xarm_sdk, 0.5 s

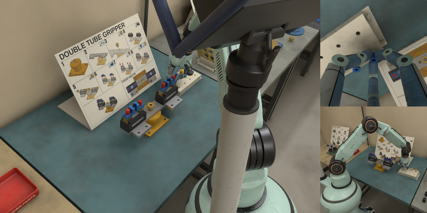R 424 -349 51, 21 12 -97, 85 47 24, 9, tips 0 -12 146, 11 5 146, -12 6 146. Base. Camera -125 570 889, 39 -61 -69, -79 -60 8
arm.set_servo_cartesian([423.6, -349.4, 50.8, 166.0, -0.1, 118.8])
arm.set_gripper_position(54)
arm.move_thumb(0.0, -12.2, 145.9)
arm.move_index(10.7, 5.2, 146.2)
arm.move_middle(-11.9, 6.2, 146.4)
base.move(0.0, 0.0, 0.0)

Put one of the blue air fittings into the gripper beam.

arm.set_servo_cartesian([414.6, -348.9, 86.0, 166.0, 0.4, 117.1])
arm.set_gripper_position(0)
arm.move_thumb(0.0, -2.7, 141.4)
arm.move_index(-2.9, -1.7, 138.8)
arm.move_middle(2.5, -1.2, 138.7)
